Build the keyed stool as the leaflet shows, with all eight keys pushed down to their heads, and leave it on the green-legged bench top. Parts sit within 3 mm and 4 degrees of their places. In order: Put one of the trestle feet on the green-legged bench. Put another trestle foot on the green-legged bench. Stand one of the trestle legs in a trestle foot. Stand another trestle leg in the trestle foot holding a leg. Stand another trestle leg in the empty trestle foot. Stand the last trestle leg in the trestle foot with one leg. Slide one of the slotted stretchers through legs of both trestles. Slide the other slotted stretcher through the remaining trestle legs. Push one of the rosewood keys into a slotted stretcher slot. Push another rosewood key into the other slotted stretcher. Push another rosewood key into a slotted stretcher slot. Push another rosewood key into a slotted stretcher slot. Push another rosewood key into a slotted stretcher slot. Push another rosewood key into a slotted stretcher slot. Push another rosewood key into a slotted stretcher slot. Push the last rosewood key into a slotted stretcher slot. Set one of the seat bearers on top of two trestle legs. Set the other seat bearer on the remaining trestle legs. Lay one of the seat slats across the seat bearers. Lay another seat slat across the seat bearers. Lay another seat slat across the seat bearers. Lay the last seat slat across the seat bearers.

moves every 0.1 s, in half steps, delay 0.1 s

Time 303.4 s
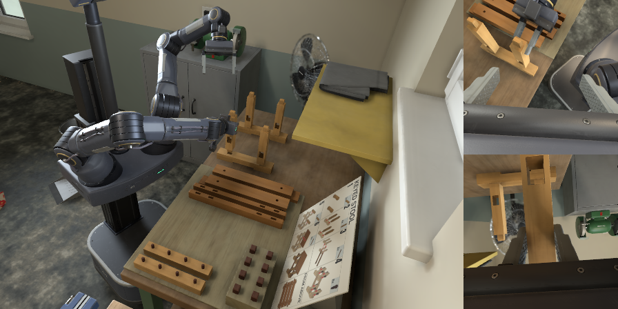C538 R513685536534543584407500538034e434632442 L497641561502579439400500496110e436636625

R497526500
R497528500
R497528500
R497518500
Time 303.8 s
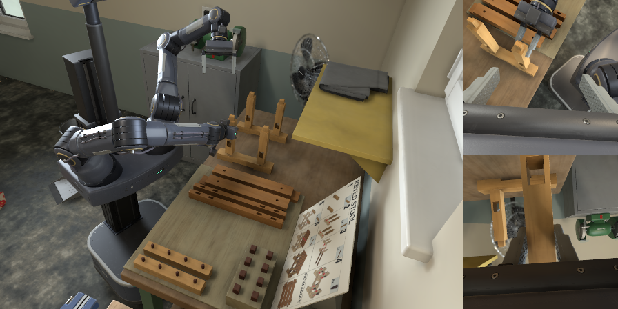C538 R513690536534543584407500538034e436635441 L497641561502579438400500496110e436636625

R497506500
hold
hold
R497502500500500500510
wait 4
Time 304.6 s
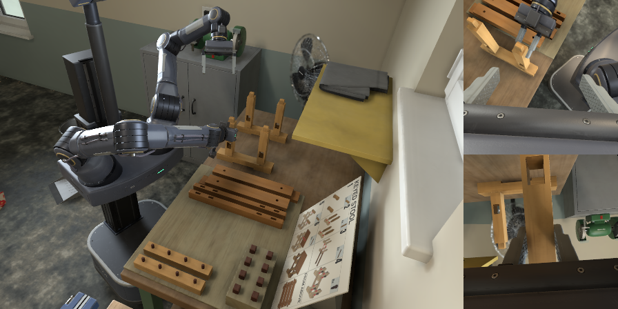C538 R513692536534542584407500538039e437637440 L497641561502579438400500496110e436636625

R497498500
R493492488
R486482470
R481476457
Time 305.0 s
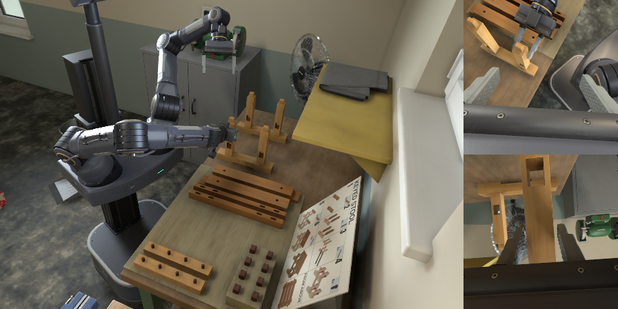C538 R512692534534543584407500538044e435636438 L497641561502579438400500496110e436636625

R479474455
R482482468
R490490485
hold
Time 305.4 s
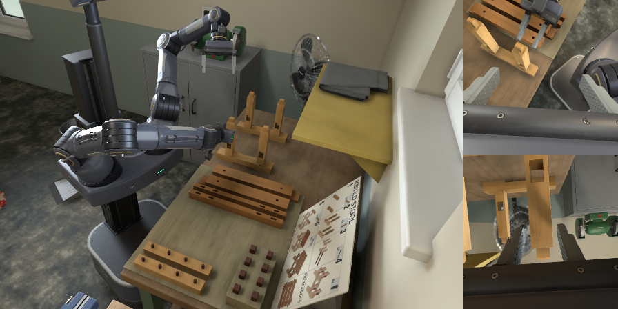C538 R509687527535542584408500538044e430633434 L497641561502579439400500496110e436636625

hold
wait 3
R499498498
hold
hold
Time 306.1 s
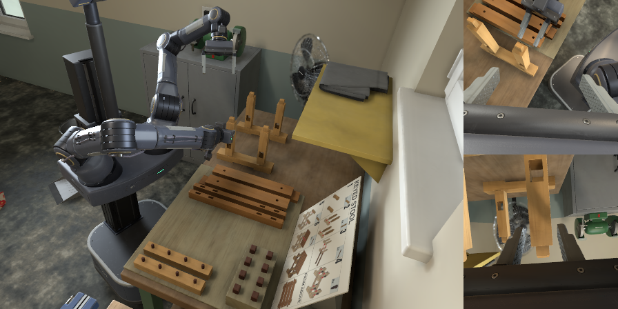C538 R509687526534542584407500538044e430633434 L497641561502579438400500496110e436636625

hold
hold
Re498480520
Re496464534
Re495460542
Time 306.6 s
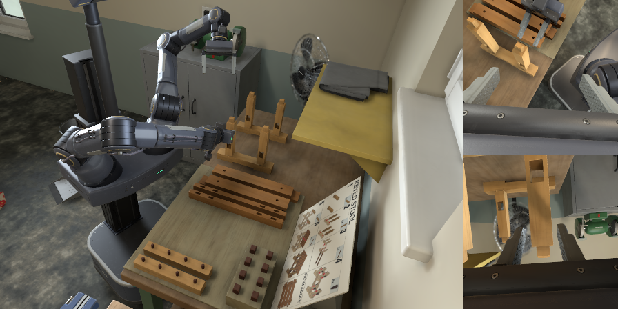C538 R509687526534542584407500538044e430632435 L497641561502579439400500496110e436636625

Re495464542
R497498500e495464545
Re496464549
Re497466554
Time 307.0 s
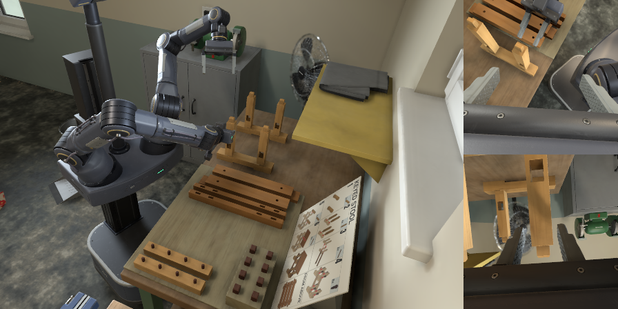C538 R509687526534542584407500538044e429624444 L497641561502579439400500496110e436636625

Re497470557
Re498478545
hold
hold
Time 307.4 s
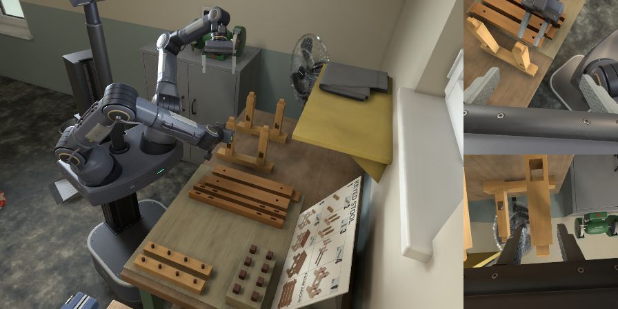C538 R509687526534542584407500538044e428618454 L497641561502579438400500496110e436636625

R490502475489502493484
R480504447480502485500
R472504423474502480500
R470508411470502478500
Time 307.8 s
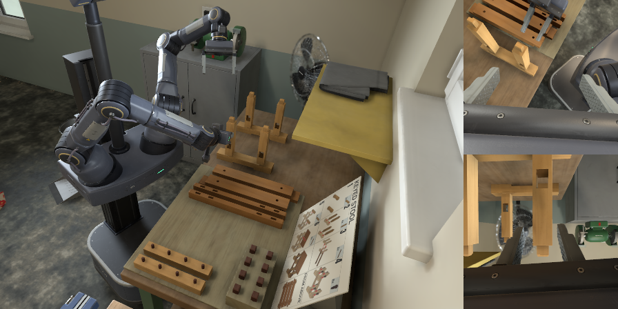C538 R506688517539548578409512538039e422614452 L497641561502579438400500496110e436636625

R469508407467504475500
R468508405466504473500
R468510413466504476500
R473510424464502478500
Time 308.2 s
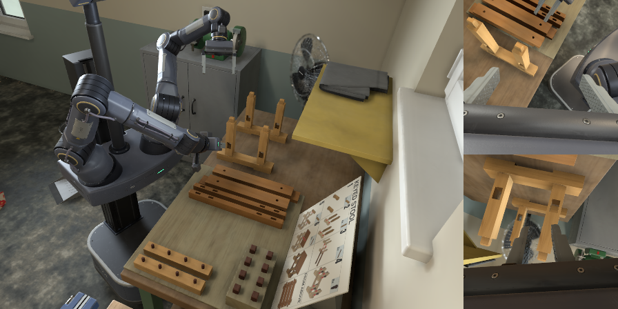C538 R501690500550556566413535536028e413609447 L497641561502579438400500496110e436636625

R478514438464502478500
R483514450465504479500
R486518463464504480500
R490518475464504480500
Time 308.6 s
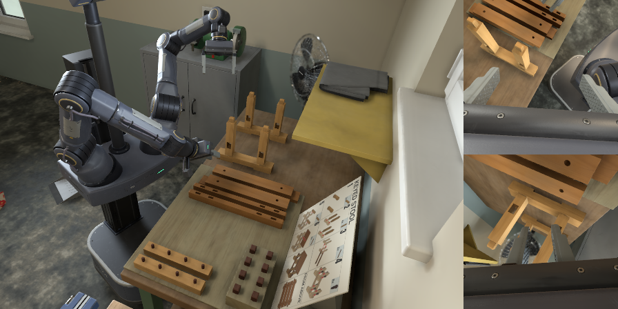C538 R497693488560562550421555526028e404606445 L497641561502579438400500496110e436636625

R492520481464504480500
R493520482464506480500
R492520483462504482500
R493516482461504483500
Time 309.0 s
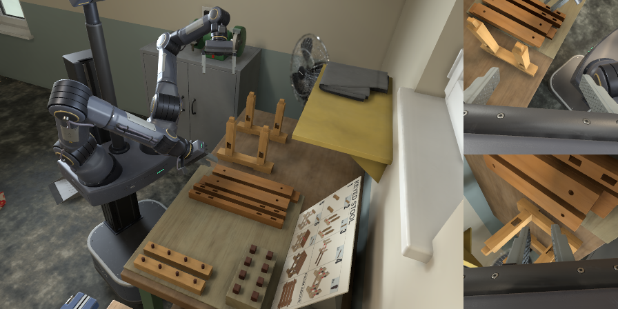C538 R495697485570564531430571512028e402609437 L497641561502579438400500496110e436636625

R496514483462500484500
R496518483462496487500
R497520480461490493500
R498520478462486500500
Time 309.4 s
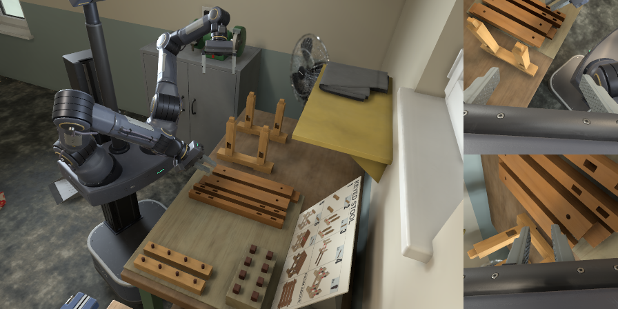C538 R495701480576563513438577487028e405612434 L497641561502579438400500496110e436636625

R498518478461484503500
R499518480463484504500
R501518479461484506500
R501518479462484507500
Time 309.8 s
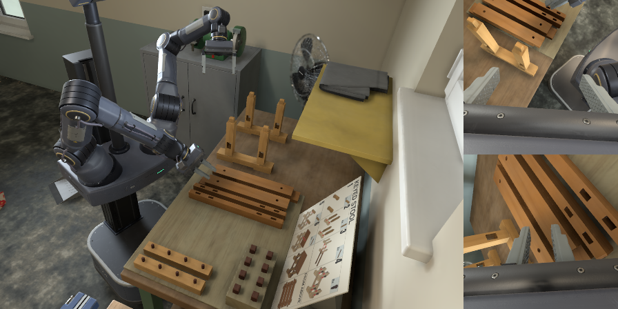C538 R495705477574567505439570462028e407610440 L497641561502579439400500496110e436636625

R499516480464482506500
R498516478464482506500
R500518477462482507500
R501518479461484506500
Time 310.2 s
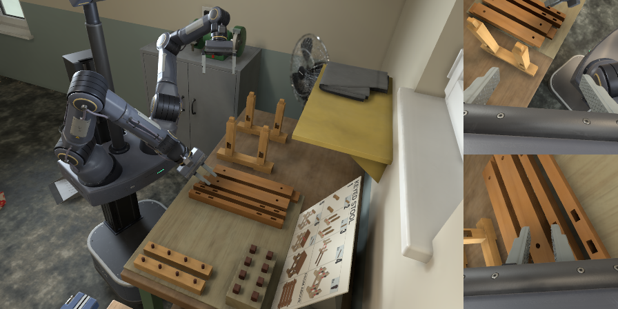C538 R495708472570571496443554438028e410607448 L497641561502579439400500496110e436636625

R501518479463484504500
R500516477463482504500
R501516479462482507500e520504525
R501516479462482507500e521506527
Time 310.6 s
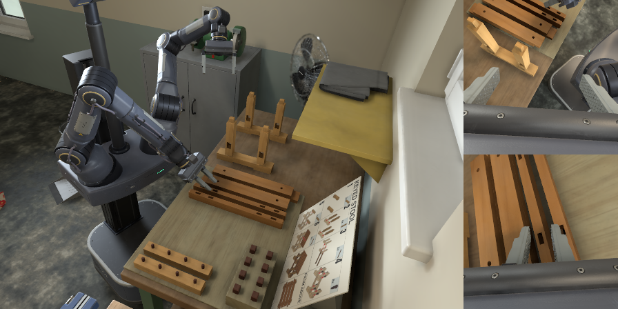C538 R496713468568571485451529418028e415607457 L497641561502579439400500496110e436636625

R501516479462484507500
R502514480465484505500
R502512483470486504500
R499510486477490503500
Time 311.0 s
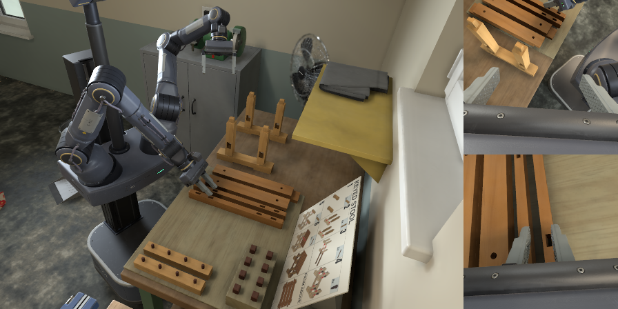C538 R497716464568569476459508409028e419608461 L497641561502579438400500496110e436636625

R498504494486494501500
hold
hold
R499518498503500500500
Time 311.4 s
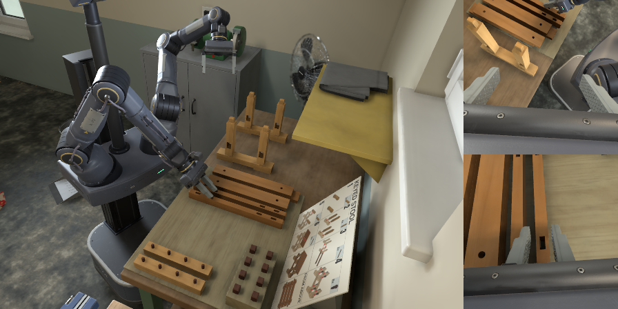C538 R497717463568568472463499407028e421609463 L497641561502579439400500496110e436636625

R498536497503502500500
R498540494
R496534495
R496530495
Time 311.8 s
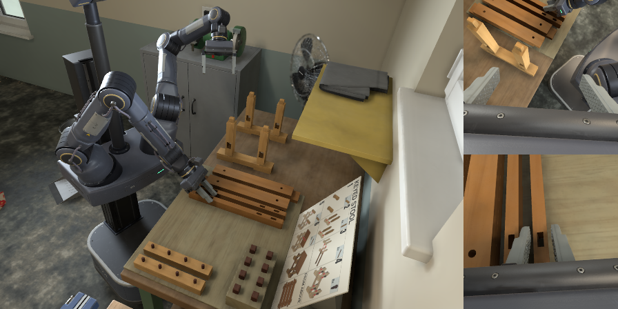C538 R497723462568568472462500408028e425613462 L497641561502579438400500496110e436636625

R498528497
R499518498
hold
hold
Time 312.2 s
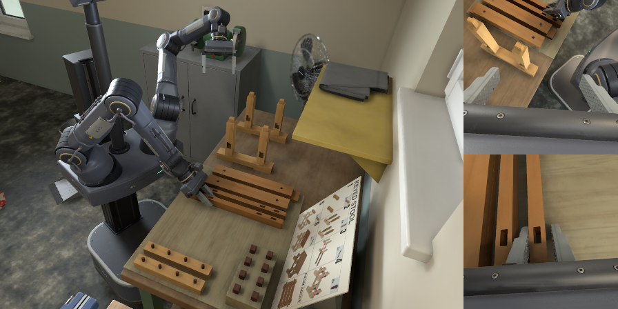C538 R497728462568568472462500408028e429617460 L497641561502579438400500496110e436636625

R497498500500500500472
hold
hold
hold
hold
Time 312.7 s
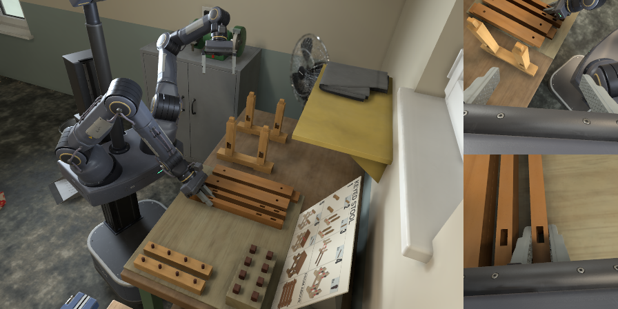C538 R497728462568568473462500407020e429617460 L497641561502579438400500496110e436636625

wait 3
R497470500 L518510481504492502460
R501442502500498500500 L538524462509482505460
R516428510497488500500 L556536445512472508460
R532438518494476502500 L562540440513468510460
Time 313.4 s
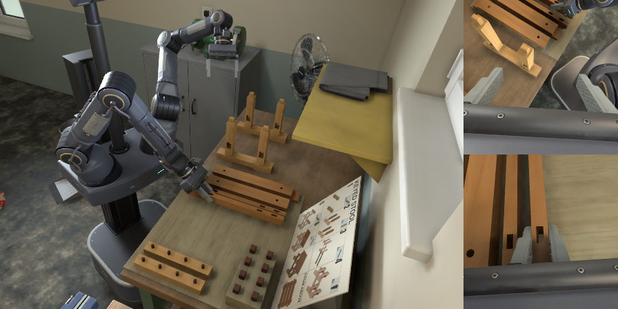C538 R498719463568569475465500406020e422611462 L504645554506582443401497485086e438630621

R541448513493466501500 L565540440515466509460
R544456501496462501500 L563538444515466509460
R537462478497462502500 L557534449515464509460
R530460458500464503500 L553530455515464509460
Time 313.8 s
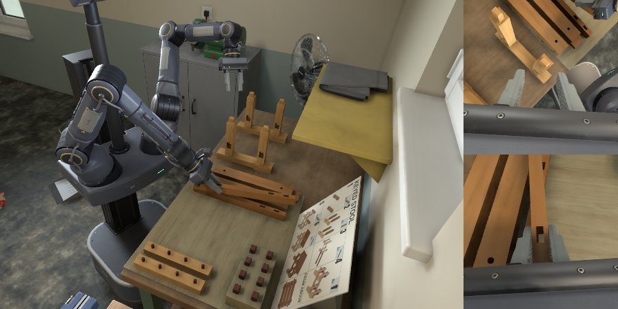C538 R506710463571570490490496401020e417607460 L517653543512588454408492462029e444617610

R520456433504464502500 L550528460515464509471
R514454415507464502500 L547528463515466509500
R509454408508464504500e470514424 L545526464515466509500
R506462418507464502500e484520438 L544526465515466509500
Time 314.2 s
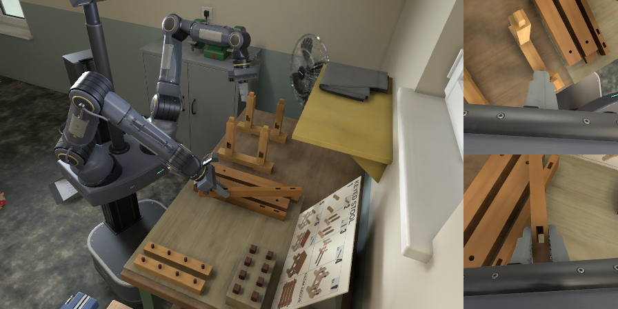C538 R510702448568573512517500401020e411609446 L527659535515593467420492441000e451605595

R507472438506462501500e496528444 L543526468515466509500
R509484460504462499500e507536448 L543526468515466509500
R509498483504462499500e518538455 L545526469515466509500
R510508502503462498500 L545526469515466509500
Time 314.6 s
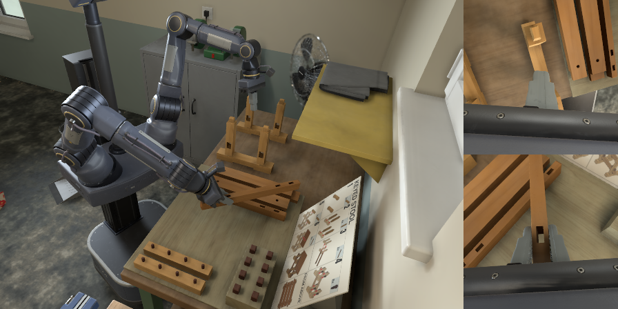C538 R512698438562573530540503409020e410613438 L535664529515597479435494424000e457600581

R511516517502462496500 L543524468515466509500
R512520524502464493500 L540524470515468509500
R511524527502464493500 L534520475512474508500
R510524528501462494500 L526516482508480507500
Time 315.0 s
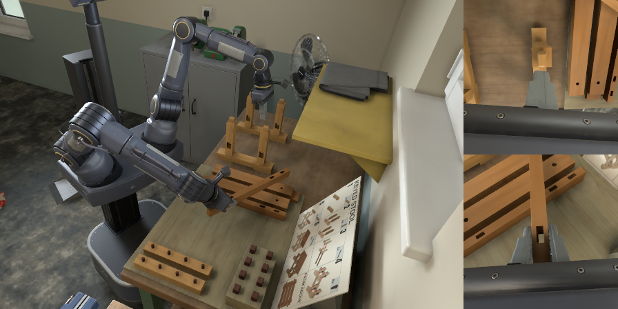C538 R514702442553571547564503423020e416621431 L545670523511599493455499411000e466597561

R508522529502462496500 L512508490504488502500
R510522528502462496500
R508524527503464495500
R507522525502464493500
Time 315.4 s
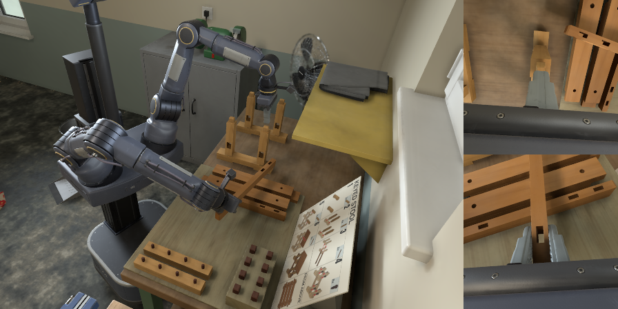C538 R517708448538569562584502446020e426634428 L547671521510599496461500408000e470598553

R506518521502470496500
R505512516500478497500
R502506509502488499500
hold
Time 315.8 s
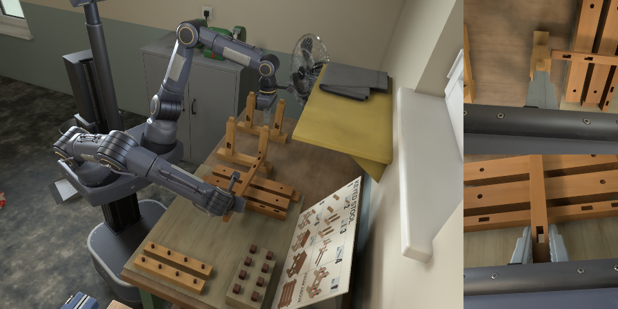C538 R518711451528568567592500461020e431640428 L547671521510599496461500408000e470598553

hold
hold
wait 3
L496496501
hold
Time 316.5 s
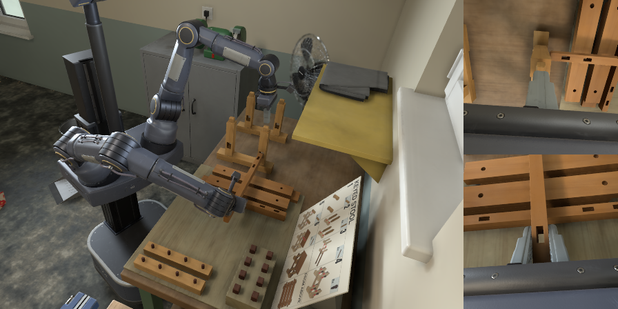C538 R518712451528568568592500462020e431641428 L547671521510599496461500408000e470598553

hold
hold
R498498504502498499500 L497512500
R499496506 L500526500
L500530500
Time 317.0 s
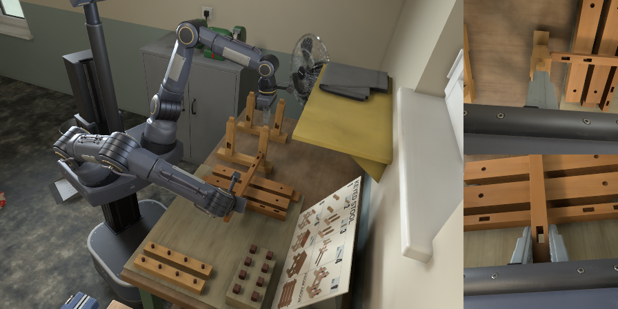C538 R519712452527568568593500463020e432642428 L547674521510599496461500408000e471598553

R500496503 L497522500
R501498507 L497512500
R504498515
R507498518 L497508500
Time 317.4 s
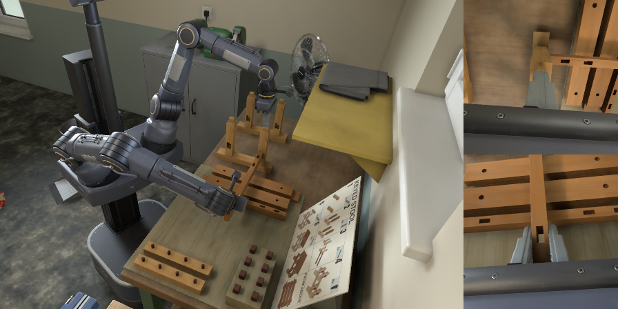C538 R519711453528568568593500462020e432642428 L548676521510599496461500408000e471598552

R507498518
R507498525
R509496531 L496508498498500501500
hold
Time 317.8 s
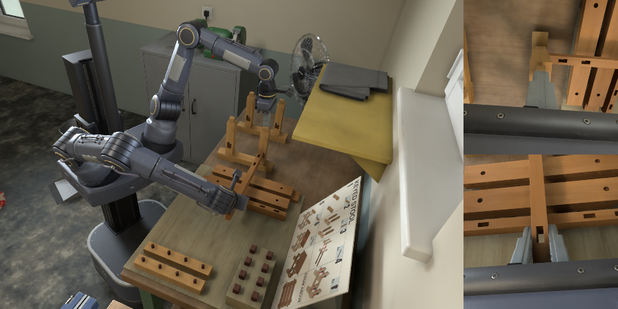C538 R520712454528567568593500462020e433642429 L548676521510599497461501408000e471598552

hold
R502498516 L495510494498500501500
hold
R501498514
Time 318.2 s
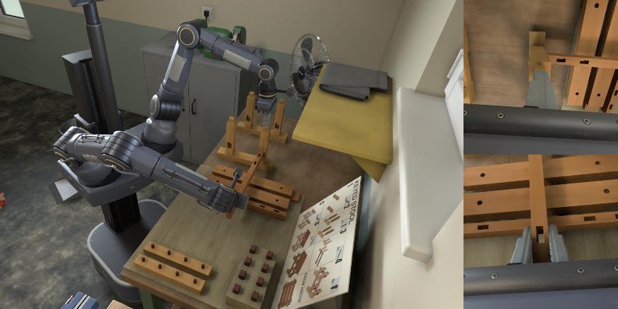C538 R520712455528568568593500462020e433642430 L548676521510599497462501408000e471598552

R499498508
R497498500 L495506497
R494498492 L496484498498502501500
R490498485499500498500 L495464504497506500540
R489496480 L496460514493518498540
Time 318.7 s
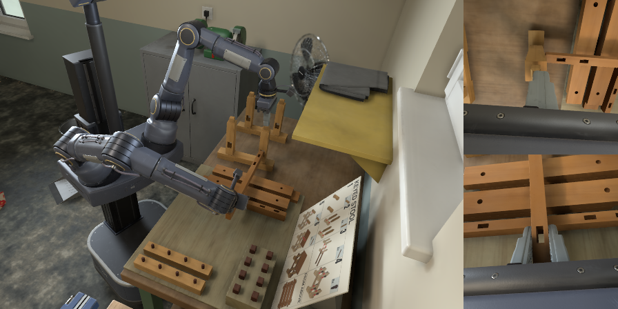C538 R520712454527568568593500462020e433642429 L548674521509600497461500408000e471598552

R488496482 L493476526492532496540
R493498488500500500500 L495492532492540496540
L495500532492540496540
L496502534492540496540
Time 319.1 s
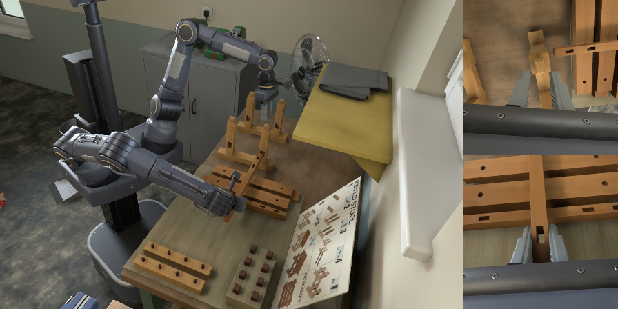C538 R519712451528568567593500462020e431641428 L547670527510599488439496421041e468598560

R497498500 L493502533492540496540
L493502533492540496535
L492502532490540498500
L493508529490540498500
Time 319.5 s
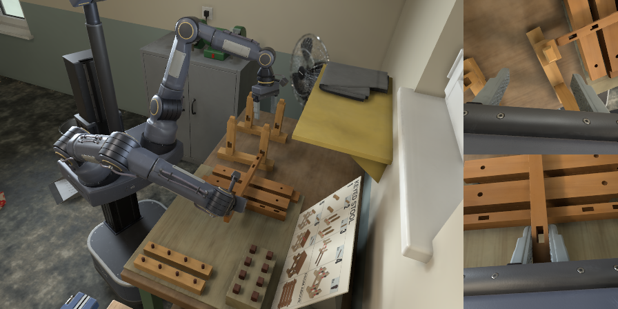C538 R519712451528568567593500462020e431641428 L546671534507598479419494442090e467598565

L490518526492540496500
L487534518491540495500
L483546514491540495500
L482556512492540496500
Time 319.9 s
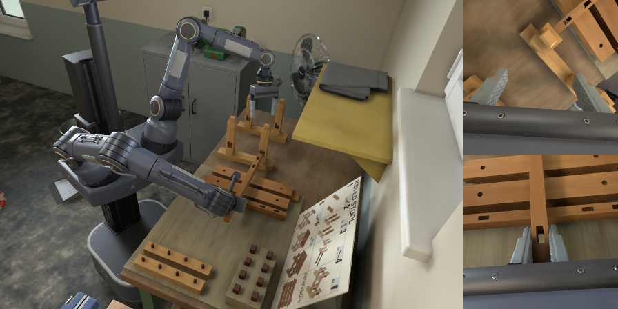C538 R519712451528568567593500462020e431641428 L545676537503596472407493464090e468598565

L482558509492540496500
L481560508492540496500
L481560508492540496500
L479560509491540495500
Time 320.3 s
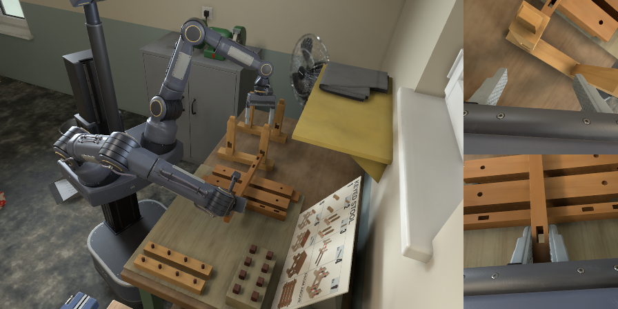C538 R519712451528568567593500462020e431641428 L541690540496594466400494496090e473600563

L479560509491540495500e535514480
L479562509492540496500
L481564508492540496500
L482574507492536496500
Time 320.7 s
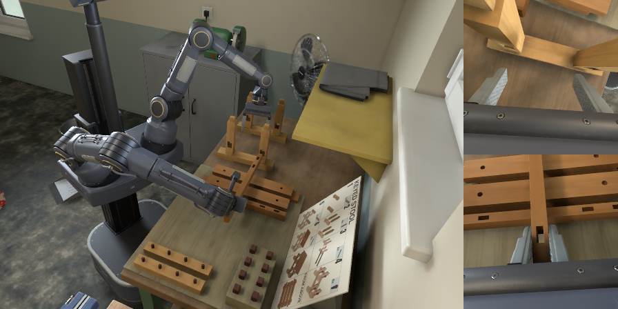C538 R519712451528568567593500462020e431642428 L538702541489592462402497521090e479602560

L484584505495528497500
L487588500498518497500
L492580496499508498500
L493572495
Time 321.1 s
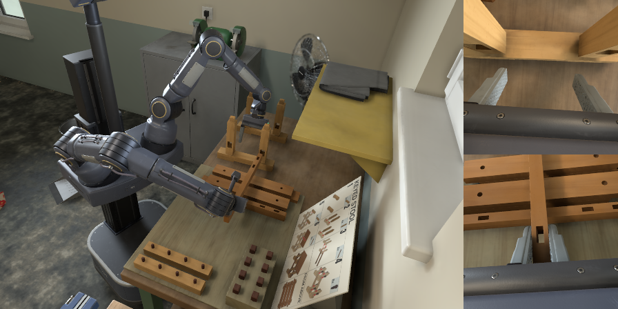C538 R519712451528568567593500462020e431641428 L536719542484591461408500538090e489608557

L495560497
L496534498
hold
hold
